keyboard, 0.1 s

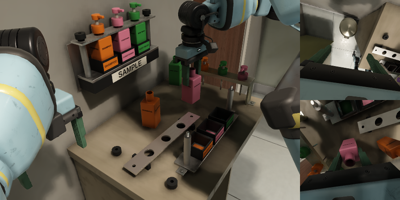R 115 391 735, 0 100 0, -71 0 -71, 47. L -195 331 330, 0 100 0, 61 0 79, 110. Base. Camera 1309, -3 54 84, 100 6 0

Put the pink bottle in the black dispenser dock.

R> d5 r6 s22 q1 x4
